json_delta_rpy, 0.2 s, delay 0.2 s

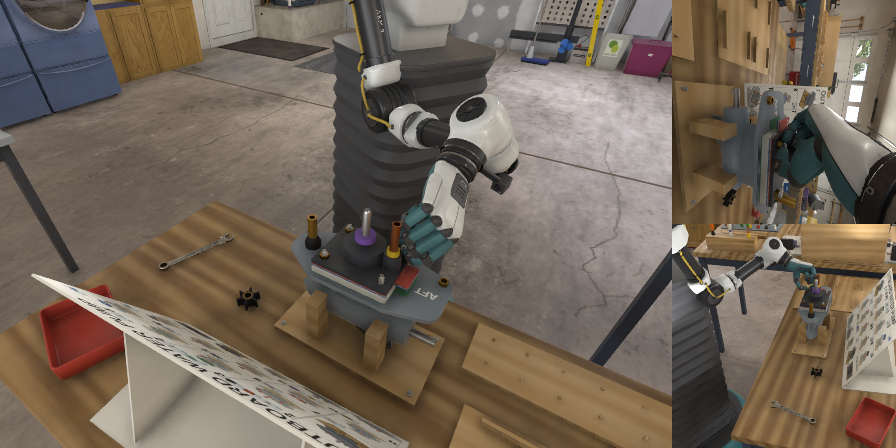R 469 -344 199, -26 -67 -70, 93 -35 -1, 2, tips 18 34 106, 18 57 108, 7 43 73, -10 40 65, -22 39 59. Base. Camera 797 -609 562, -71 35 -61, 44 90 1

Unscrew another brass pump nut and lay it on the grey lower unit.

{"arm": {"position": {"x": 2.6, "y": 0.3, "z": 0.9}, "rotation": {"roll": 0.1, "pitch": -0.3, "yaw": 17.1}, "grip": 0.00, "thumb": {"thumb_x": -0.2, "thumb_y": 2.3, "thumb_z": -0.8}, "index": {"index_x": 0.4, "index_y": -2.0, "index_z": -0.2}, "middle": {"middle_x": 0.0, "middle_y": 0.1, "middle_z": -2.7}, "ring": {"ring_x": 0.1, "ring_y": 0.2, "ring_z": -2.7}, "little": {"little_x": 0.0, "little_y": 1.1, "little_z": -1.7}}}
